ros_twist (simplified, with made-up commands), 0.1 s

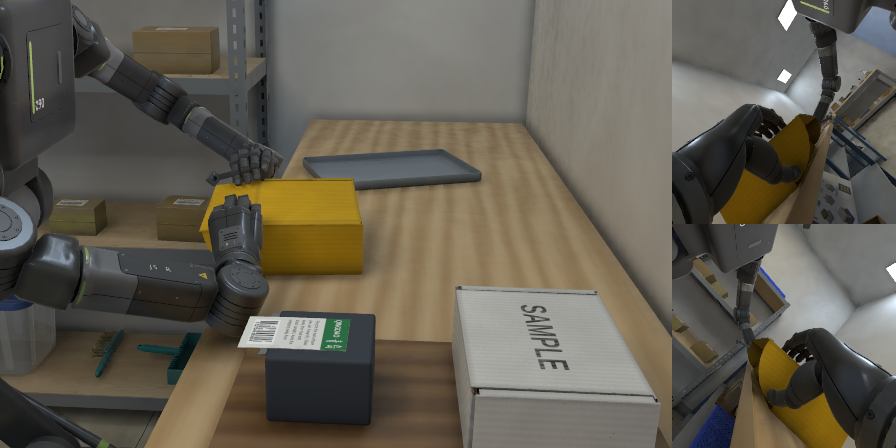R 401 -132 875, 5 90 -44, -25 44 86, 62, tips 15 8 124, 21 86 125, 4 85 125, -13 86 121, -27 88 109. L 384 115 876, 17 -88 -44, 19 47 -86, 62, tips 15 -8 124, 21 -86 125, 4 -85 125, -12 -86 122, -28 -88 109. Base. Camera 590 -1313 1302, -3 95 -32, 100 3 1

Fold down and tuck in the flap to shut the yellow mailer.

right_twist: {linear: {x: 0.008, y: 0.004, z: -0.005}, angular: {x: 0.00, y: -0.23, z: 0.00}}
right_gripper: {position: 0.060}
right_thumb: {thumb_x: 0.000, thumb_y: 0.000, thumb_z: 0.000}
right_index: {index_x: 0.000, index_y: 0.000, index_z: 0.000}
right_middle: {middle_x: 0.000, middle_y: 0.000, middle_z: 0.000}
right_ring: {ring_x: 0.000, ring_y: 0.000, ring_z: 0.000}
right_little: {little_x: 0.000, little_y: 0.000, little_z: 0.000}
left_twist: {linear: {x: 0.009, y: -0.003, z: -0.006}, angular: {x: 0.04, y: -0.25, z: 0.00}}
left_gripper: {position: 0.061}
left_thumb: {thumb_x: 0.000, thumb_y: 0.000, thumb_z: 0.000}
left_index: {index_x: 0.000, index_y: 0.000, index_z: 0.000}
left_middle: {middle_x: 0.000, middle_y: 0.000, middle_z: 0.000}
left_ring: {ring_x: 0.000, ring_y: 0.000, ring_z: 0.000}
left_little: {little_x: 0.000, little_y: 0.000, little_z: 0.000}
cmd_vel: {linear: {x: 0.000, y: 0.000}, angular: {z: 0.00}}
